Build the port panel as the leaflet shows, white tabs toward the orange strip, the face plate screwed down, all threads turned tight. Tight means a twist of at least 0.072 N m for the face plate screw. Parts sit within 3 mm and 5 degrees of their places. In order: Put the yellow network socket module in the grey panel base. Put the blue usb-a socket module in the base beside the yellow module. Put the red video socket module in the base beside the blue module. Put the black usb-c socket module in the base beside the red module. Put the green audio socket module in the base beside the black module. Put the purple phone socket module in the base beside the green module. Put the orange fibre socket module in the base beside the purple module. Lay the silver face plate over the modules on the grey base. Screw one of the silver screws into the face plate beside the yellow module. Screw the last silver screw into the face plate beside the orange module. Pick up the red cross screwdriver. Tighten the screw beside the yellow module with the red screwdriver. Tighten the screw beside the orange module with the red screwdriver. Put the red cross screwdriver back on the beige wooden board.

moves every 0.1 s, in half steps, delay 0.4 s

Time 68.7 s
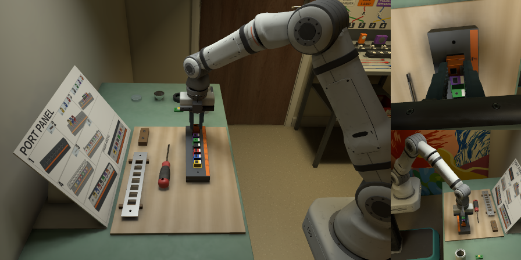C536 R506649458500600500600500504020e566542405

R498504500
R498508500
R500510500
R500510500
R500510500
R500510500
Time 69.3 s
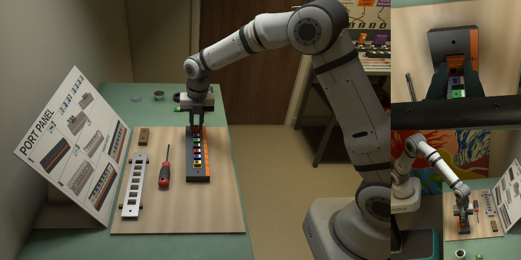C536 R506649458500600500600500505020e566542406

R500510500
R500510500
R500510500
R500506500
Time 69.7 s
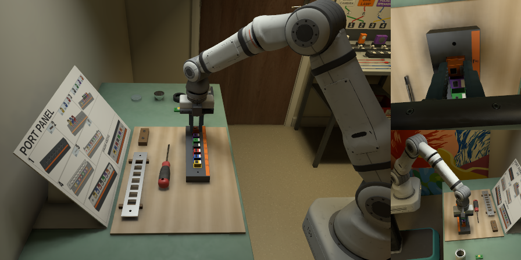C536 R506651458500600500600500505020e565543406

hold
hold
R500500500
hold
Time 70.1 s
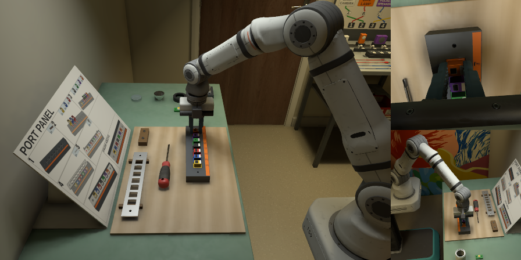C536 R506653458500600500600500505020e565544407

hold
hold
R500500500500500500511
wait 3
R500498500
R500494500
